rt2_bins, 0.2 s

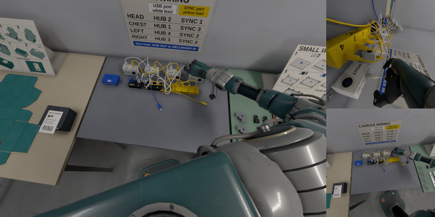R 577 -367 101, 81 -32 -50, 40 91 6, 46, tips 13 10 115, 14 99 116, 6 43 75, -10 40 66, -21 39 59. Base. Head -18 65. Camera 109 -25 741, 39 -13 -91, -31 -95 0

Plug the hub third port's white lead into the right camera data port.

0 126 129 131 128 128 128 133 129 127 129 128 124 129 128 128 128 128 128 128 128 128 128 128 128 128 128 128
